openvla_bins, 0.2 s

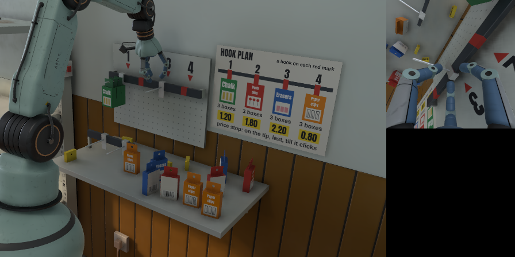R -146 -195 1408, 11 82 57, 49 -54 68, 40, tips 0 -27 147, 25 14 147, -25 14 146. Base. Camera 626, 6 -94 -34

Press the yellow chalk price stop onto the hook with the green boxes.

99 152 136 127 113 126 69 128 128 128 128 128 128 128 128 128 128 128 128
